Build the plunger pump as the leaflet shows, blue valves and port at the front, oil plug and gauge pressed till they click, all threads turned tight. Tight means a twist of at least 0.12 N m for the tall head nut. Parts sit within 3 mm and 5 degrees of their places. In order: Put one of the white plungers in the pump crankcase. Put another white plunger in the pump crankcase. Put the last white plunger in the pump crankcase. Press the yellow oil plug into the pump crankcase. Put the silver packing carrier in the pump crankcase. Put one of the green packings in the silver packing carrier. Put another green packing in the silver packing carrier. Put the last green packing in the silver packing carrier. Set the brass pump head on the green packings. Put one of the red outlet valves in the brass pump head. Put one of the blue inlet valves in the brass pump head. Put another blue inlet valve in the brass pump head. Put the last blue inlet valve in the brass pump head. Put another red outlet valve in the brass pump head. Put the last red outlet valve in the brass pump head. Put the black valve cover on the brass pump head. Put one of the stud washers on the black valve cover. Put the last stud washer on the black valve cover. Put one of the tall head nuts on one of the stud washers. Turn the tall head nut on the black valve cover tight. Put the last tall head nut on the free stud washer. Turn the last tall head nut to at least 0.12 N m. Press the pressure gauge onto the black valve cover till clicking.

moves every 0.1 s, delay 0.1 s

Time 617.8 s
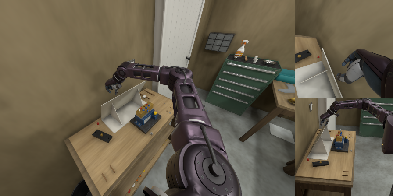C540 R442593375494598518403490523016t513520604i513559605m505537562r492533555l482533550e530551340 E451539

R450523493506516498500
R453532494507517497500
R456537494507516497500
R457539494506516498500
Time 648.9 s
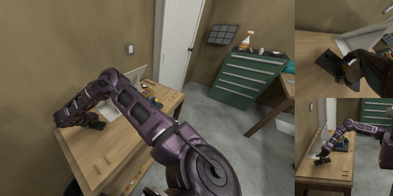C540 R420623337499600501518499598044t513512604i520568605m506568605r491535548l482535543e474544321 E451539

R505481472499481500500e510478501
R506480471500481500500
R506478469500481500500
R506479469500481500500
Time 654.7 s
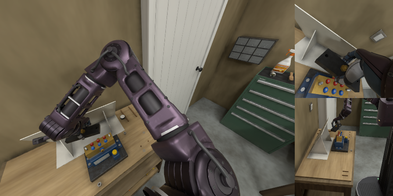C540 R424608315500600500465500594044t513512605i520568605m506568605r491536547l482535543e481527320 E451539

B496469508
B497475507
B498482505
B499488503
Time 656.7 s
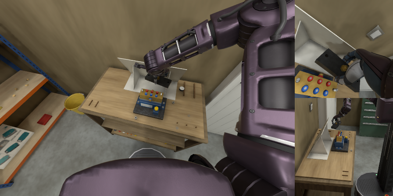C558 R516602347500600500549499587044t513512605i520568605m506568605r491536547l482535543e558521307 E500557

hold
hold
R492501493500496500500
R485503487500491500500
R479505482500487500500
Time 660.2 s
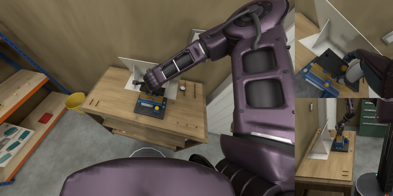C558 R508614338497600501526500597044t513511605i520568605m505568605r491536547l482535543e556528310 E500557

hold
hold
hold
R499506499
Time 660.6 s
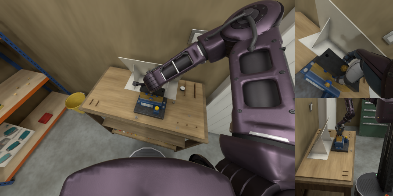C558 R508616338497600501526500597044t513511605i520568605m505568605r491536547l482535543e556529310 E500557

R499513499
R499515499
R499511499
R499506499
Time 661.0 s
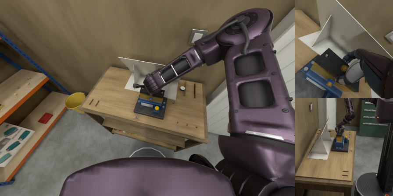C558 R508620338497600501526500597044t513511605i520568605m505568605r491536547l482535543e555533311 E500557

hold
hold
Rt501516498i500492499m500493499
Rt500499500i500499500m500499500
Rt500498500i500502500m500502500
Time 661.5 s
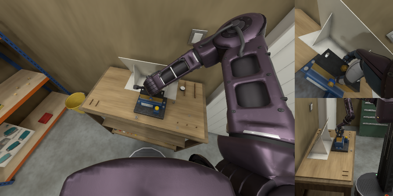C558 R508622339497600501526499597045t513511605i520568605m505568605r491536547l482535543e555534312 E500557

Rt500497500i500504500m500504500
Rt500490499i500510500m500510500r500500501l500500501
Rt500492499i500508500m500508500r500497503l501498502
Rt500496500i500502500m500502500r500498505l500499504
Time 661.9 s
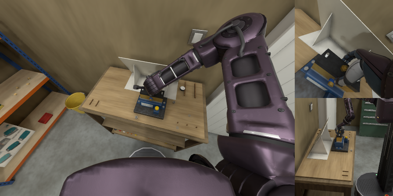C558 R508622339497600501526500597055t513506605i520574605m505573606r491536547l482535543e555534312 E500557

Rt500501500r500499503l500499503
R499499499r500500502
R499494499r500500502l500500501e498493499
R499485499l501500501e500485496
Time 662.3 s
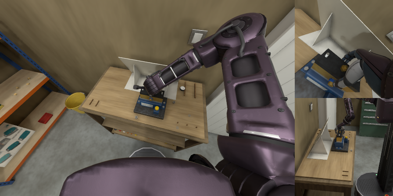C558 R508622339497600501526500597061t513502604i520576605m505576606r491534551l482533547e555534312 E500557

R502479496500496499500r500500502l501500501
R507480490500491499500r500500502l500500501
R512485485500488500500l500500501e530494490
R514492483500489500500r500500502l500500501e533502491
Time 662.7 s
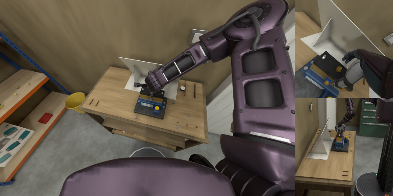C558 R510615337497600501520499598060t513503604i520576605m505576606r491534554l482533548e558528309 E500557

R512497486500492500500r500500501l500500501
Rl500500501
hold
Rl501500501
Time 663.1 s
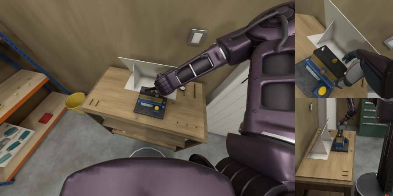C558 R514613332497600501508499600060t513503604i520576605m505576606r491534555l482533549e567528307 E500557

hold
hold
hold
hold
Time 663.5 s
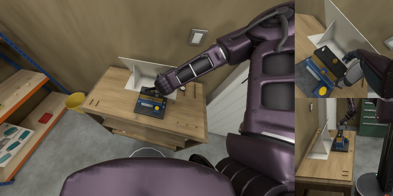C558 R514613332497600501508499600060t513503604i520576605m505576606r491534555l482533550e568528307 E500557

R500499500
hold
hold
R499500499
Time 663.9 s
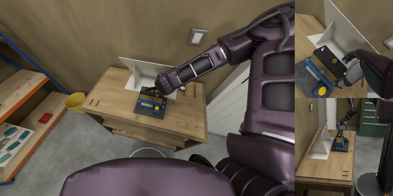C558 R514613332497600501508499600060t513503604i520576605m505576606r491534555l482533550e568528307 E500557

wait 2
Rt500499500i499502500m500495499
Rt500495500i497506500m499481492
Rt500490500i495511499m499468477
Rt500488499i495510498m500469466
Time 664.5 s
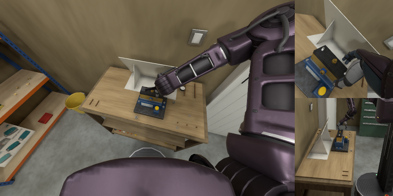C558 R514613332497600501508499600059t513501604i519578606m505568603r491534555l482533550e568528307 E500557

Ri495506499m501482468
Ri497503499
hold
Rm500500497
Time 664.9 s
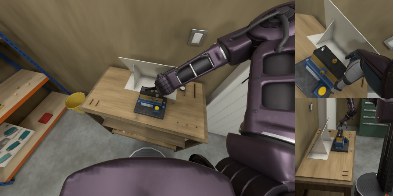C558 R514613332497600501508499600061t513490603i513589604m505537565r491534555l482533550e568528307 E500557

hold
hold
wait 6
R508500499500496500500t500509500i499490499e516505495
R519501499500493500500t500514496i500483490e535512488
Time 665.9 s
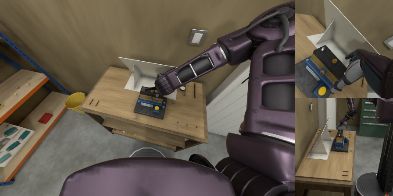C558 R515613332497600501508499600060t513490603i513588604m505537562r491534555l482533550e568528307 E500557

R533501499500489500500t500515489i501484487e553520477
R543501497500486499500t500512487i501489489e563525465
R548501490500483499500t501511491i501490496e568527451
R547502480500481499500t501511496i501490499e565530440
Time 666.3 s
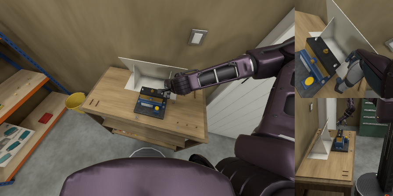C558 R529613332498600500491500600031t513509593i513568591m505537562r491534555l482533550e587535298 E500557

R540503470500482500500t501510499i501495500e555531435
R532507465500483500500t500504499i500497500e543529436
R522514467500483499500i500498500e529527447
R513522472500483499500t500499500
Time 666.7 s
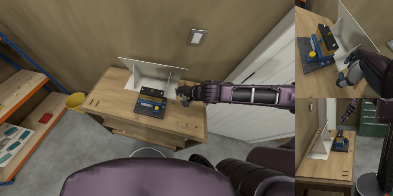C558 R545616320498600500466500594017t514519590i514560591m505537562r491534555l482533550e610548273 E500557

R506532474500483499500t500502500
R502540474500482499500t500502500i500497499e506518481
R501545472500481500500i500500501e502520487
R501545472500481500500i500501500
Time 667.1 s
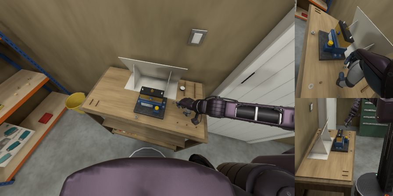C558 R548630309500600500443500582015t514520590i514557591m505537562r491534555l482533550e615556262 E500557

R500542474500482500500
R499539477500484499500
R499533482500488500500
R499528487500491500500
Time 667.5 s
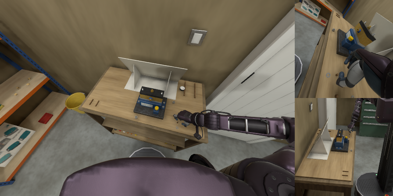C558 R549647299500600500425500566015t514520590i514559591m505537562r491534555l482533550e614562261 E500557

R499521493
R499515498
R499509500500500500500
R499505500
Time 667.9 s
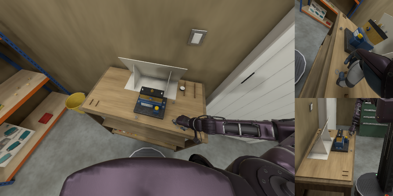C558 R549655297500600500421500562015t514520590i514559591m505537562r491534555l482533550e613567262 E500557

hold
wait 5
R498500501
hold
hold
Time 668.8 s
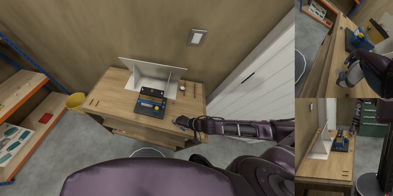C558 R549656297500600500421500562015t514520590i514559591m505537562r491534555l482533550e613568263 E500557

hold
R500506500
R501513501
R501515501
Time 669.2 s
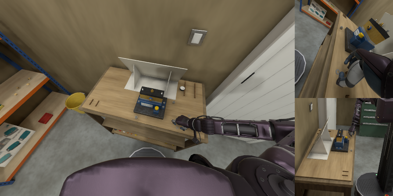C558 R549657297500600500421500562015t514520590i514559591m505537562r491534555l482533550e613568263 E500557

R500514500
R499510500
R499507500
hold
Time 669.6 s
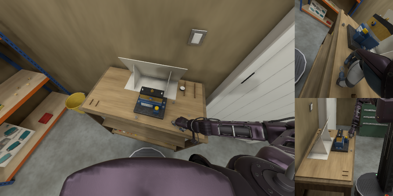C558 R549662297500600500421500562015t514520590i514559591m505537562r491534555l482533550e611572264 E500557

Ri500500501
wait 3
R500502500t500505500i500496501
hold
Ri501496501
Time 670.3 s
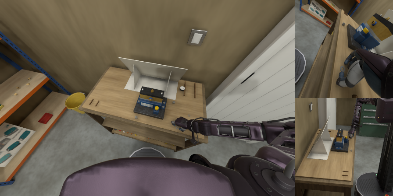C558 R549663297499600500421500562014t514521590i514558591m505537562r491534555l482533550e611573264 E500557

Rt501502500i501495500
hold
Rt500501500i500495500
Rt500497501i500496501
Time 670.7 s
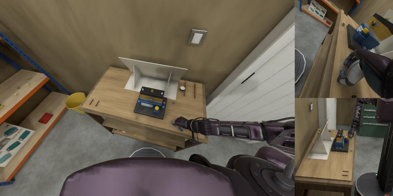C558 R549663298499600500421499562008t514525590i515555591m505537562r491534555l482533550e611573264 E500557

Ri500496501
Ri500496501
Rt500498500i501495500
hold
R501502498i501495500
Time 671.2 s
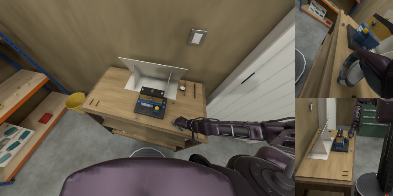C558 R549663298499600500421500562008t514523590i515550591m505537562r491534555l482533550e611573264 E500557

Ri500496501
Ri500496501
Ri500496500
Ri501495500
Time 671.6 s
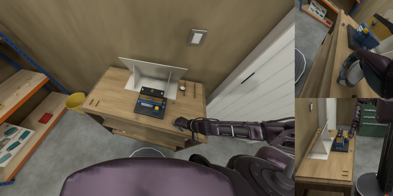C558 R549663297499600500421500562007t514523590i516547591m505537562r491534555l482533550e611573264 E500557

Ri500497500
Rt500503499i500498499m500500499r500500499l500500499
Rt500505498i500497498m500500497r500500497l500500498
hold
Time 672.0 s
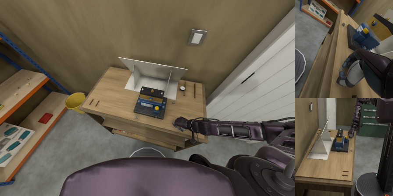C558 R549663297499600500421500562006t514523590i516546591m505537562r491534555l482533550e611573264 E500557

Rm500500497l501500498
Ri501495498m500500497r500500498l501500498
Rr500500498
Rm500500497r500500498l500500498
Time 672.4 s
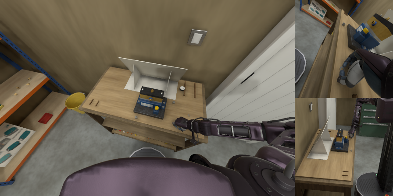C558 R549663297500600500421500562005t514525590i515548591m505537558r492534552l483533547e611573264 E500557

R499500500
R499496500t500502499m500500498r500501498l500501498
R499491500
R499487500
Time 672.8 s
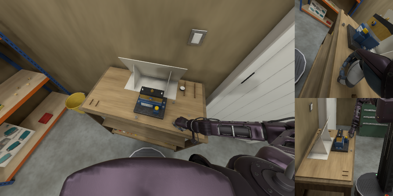C558 R549662297500600500421500562005t515525591i516547592m505537555r492534550l482534545e611572264 E500557

R497481504
R493473509500499500500
R488464516r500501499
R484457521e500480509
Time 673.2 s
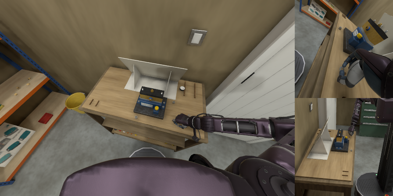C558 R547653300500600500421500561005t515525591i516547592m505537555r492534549l482534544e612567264 E500557

R481455524500499499500e498480513
R480455527500498499500t500502498e496483515
R479457530500498500500e493484519
R476460532
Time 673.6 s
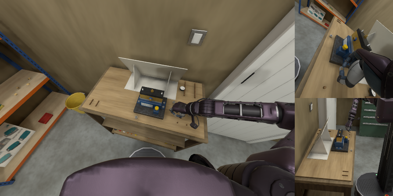C558 R540635310501600500420500560005t515525591i516547592m505537555r492535548l482534544e612559269 E500557

R475463534500499500500
R473466536
R473468537500499500500
R474470536500499500500
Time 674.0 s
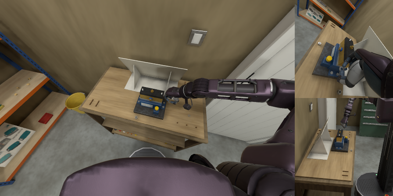C558 R530620324500600500419500559005t515525591i516547592m505537555r492535548l482534544e605552281 E500557

R478478530
R484492521501499500500
R491503512e489498511
R496508505
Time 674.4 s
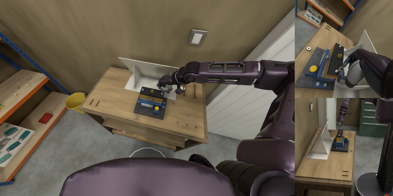C558 R522613335500600500418500557005t515525591i516547592m505537555r492535548l482534544e597547291 E500557

R498507501
R499507499500500500500
R499506498
R499504499
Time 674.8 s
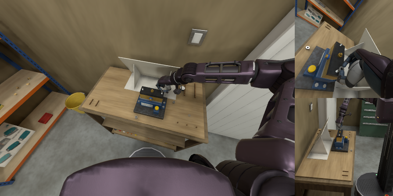C558 R522616336500600500418500557005t515525591i516547592m505537555r492535548l482534544e595547293 E500557

R499502499
hold
hold
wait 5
R499502500498500501500
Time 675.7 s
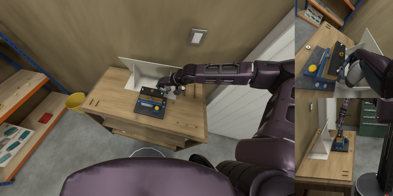C558 R522616336500600500418500557005t515525591i516547592m505537555r492535548l482534544e595548293 E500557

R499504500497500502500
R499504500
R499502500499500500500
R499503499
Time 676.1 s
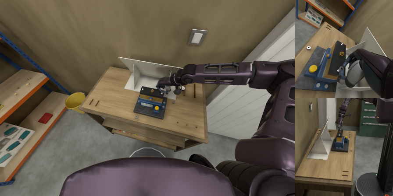C558 R522618336498600497418500557005t515525591i516547592m505537555r492535548l482534544e595548293 E500557

R499506499
R499508499
R499508499
R499506499
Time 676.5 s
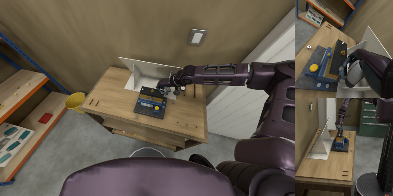C558 R522620336499600497418501557005t515525591i516547592m505537555r492535548l482534544e595550294 E500557

hold
hold
R499499499t499501499i501496498
Ri500499499
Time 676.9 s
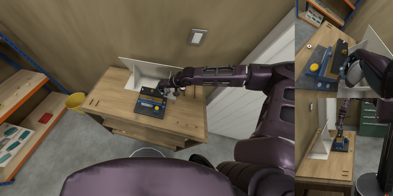C558 R522621336498600497418501557005t515525591i516547592m505537555r492535548l482534544e594551294 E500557

Rt500499500i500501500
Rt500496500i499503500
Rt500494501i499505500
Rt500495500i499510500m500500503r500500502l500499502
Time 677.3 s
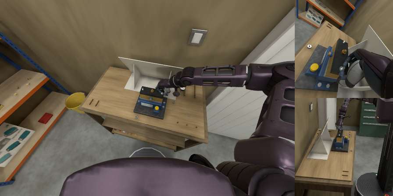C558 R522621336499600497418501557008t514522591i515549592m505537555r492535548l482534544e594550294 E500557

Rt500499500m500500505l500498502
Rm500500505r500499505l500499504
R499494500m500500504
R499485499m500500503r500499504
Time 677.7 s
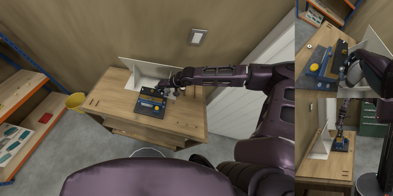C558 R522621336499600497418501557015t514520591i514558592m505537560r492534552l482532547e594550294 E500557

R503482497500502500500l500500501
R510488495500505500500l500500501
R521499491500510500500l500500501
R531508487500514500500
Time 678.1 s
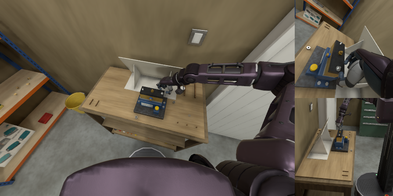C558 R525616335498600497421500561015t514520591i514558592m505537562r492534555l482533549e597548292 E500557

R538515484500517499500
R541518483500518499500e524511466
R541519483501519499500
R539519484501520499500
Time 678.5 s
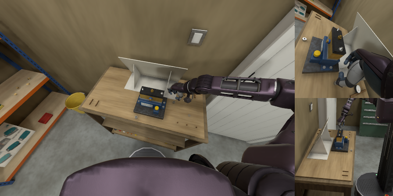C558 R541622329498600498438501578015t514520591i514558592m505537562r492534555l482533550e606552279 E500557

R538522485500519499500
R536525486500519499500
R535529487500519499500
R533532487501519499500
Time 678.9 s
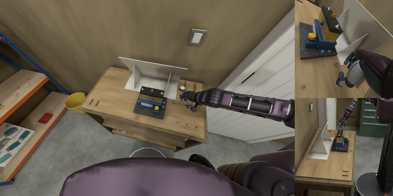C558 R558633323499600499465501594015t514520591i514558592m505537562r492534555l482533550e614559264 E500557

R530533488501519499500
R527533489500518499500
R522530491500516499500
R517527493500512499500
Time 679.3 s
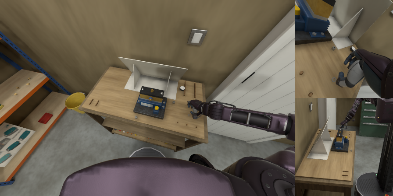C558 R569645319499600500487500599015t514520591i514558592m505537562r492534555l482533550e615562260 E500557

R510522496500508499500
R505518498
R501512499
R499506500
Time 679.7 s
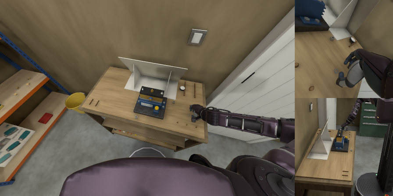C558 R574654317500600500497500600015t514520591i514558592m505537562r492534555l482533550e614566260 E500557

R499502500e499499503
Re499498503
R499500500
hold
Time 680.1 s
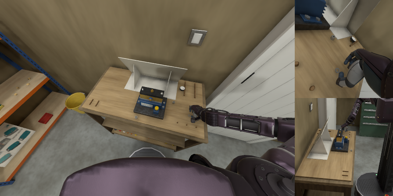C558 R574656317500600500497500600015t514520591i514558592m505537562r492534555l482533550e613567261 E500557

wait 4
R499499501
hold
hold
hold
R499507501
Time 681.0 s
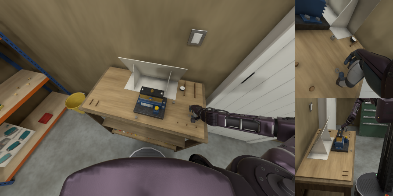C558 R574655318500600500497500600015t514520591i514558592m505537562r492534555l482533550e613567262 E500557

R499513502
R499516501
R499514500
R499510500
